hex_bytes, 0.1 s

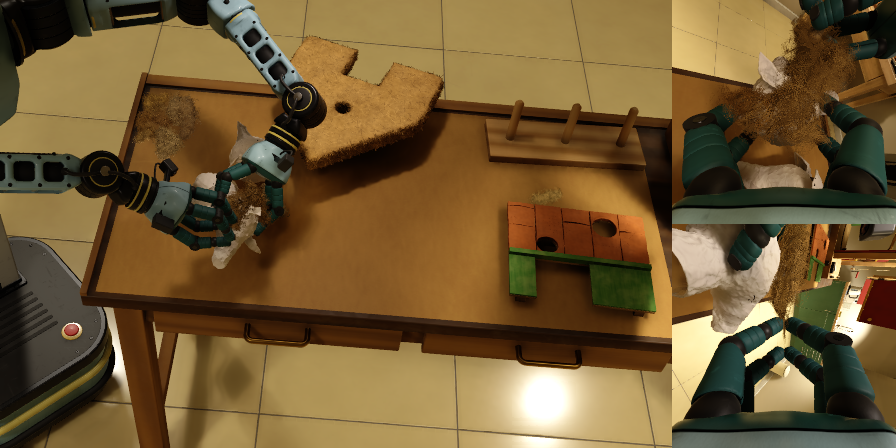R -97 1156 969, 86 50 -1, 50 -86 6, 0, tips 19 -7 130, 19 8 130, -19 6 130, -19 -6 130. L -87 1216 1054, -49 54 -69, -81 -57 14, 63, tips 19 39 131, 19 -40 131, -19 -34 131, -19 34 131. Camera 1342, 5 76 65, 100 -7 0

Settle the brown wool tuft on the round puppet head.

80680780B7E481C7FBFFF8008008008008008008008008008008008008057F680083480D81891F800800800800800800800800800800800800
